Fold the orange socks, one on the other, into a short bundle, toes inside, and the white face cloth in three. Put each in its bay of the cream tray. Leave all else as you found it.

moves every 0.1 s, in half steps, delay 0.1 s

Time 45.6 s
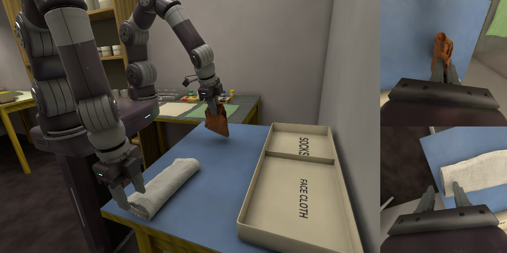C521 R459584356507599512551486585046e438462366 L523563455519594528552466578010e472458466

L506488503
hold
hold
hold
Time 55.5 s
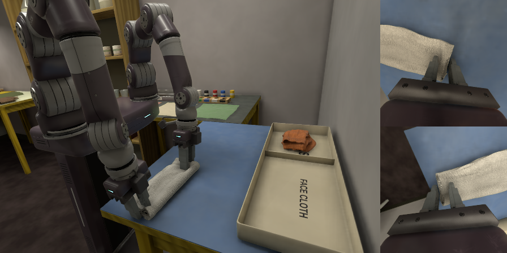C521 R462595358510598516551481584027e442472362 L489595405490598484552519584028e476478443

R505508509509500495500 L495508493493500505500
R503510507509500495491 L495508495493500505491
R505508509507500497500 L495506493493500503500
R505508507504500499494 L495508495495500503494
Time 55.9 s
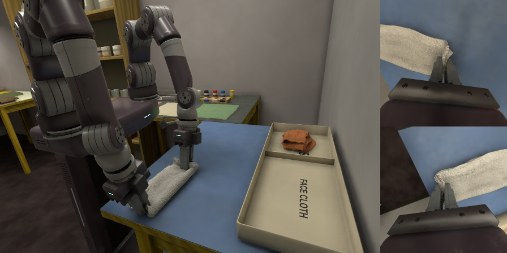C521 R462595360514596522550473583011e441473361 L488595403487597478551526582011e476480445

R505508509502500500495 L495506495500500502494
R504508511 L495506495
L495506495
hold
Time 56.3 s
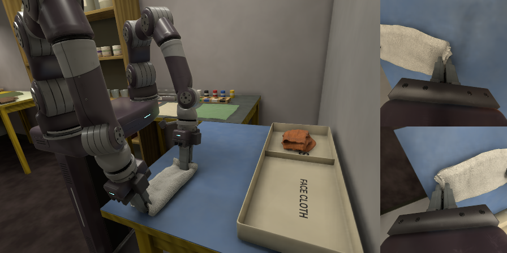C521 R463595361515596523549472582009e441473362 L488595402486596477551527582008e476480444

L498506500500500502500
hold
hold
R501498504 L498496500
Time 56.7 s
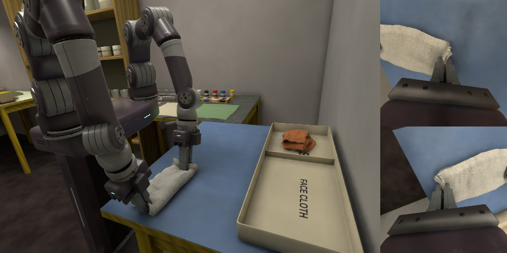C521 R463595361515596523549472582009e441473362 L487595402486596477550527582008e476480444

R501486504 L500482500
R506464499498500502500 L507458497502500498500
R511440494 L513438496
R516428490495500503500 L517430495504500499500
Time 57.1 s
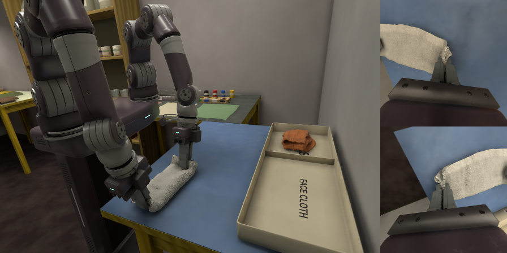C521 R465587360514596522550473583007e439467365 L489587401487597478550526582008e474474446

R518430489495500505500 L523432496505500497500
R520440487495500505500 L527440494505500497500
R521448485495500503500 L525448494505500497500
R514464488 L517464495504500499500
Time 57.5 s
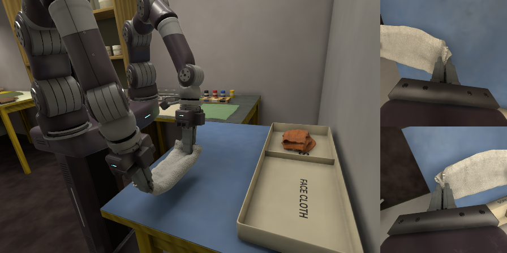C521 R469574357511598519551478583007e436459371 L495574400489598481551522583008e473467449

R507478495 L509478497
R502490498 L504490501
R502496500498500500500
hold
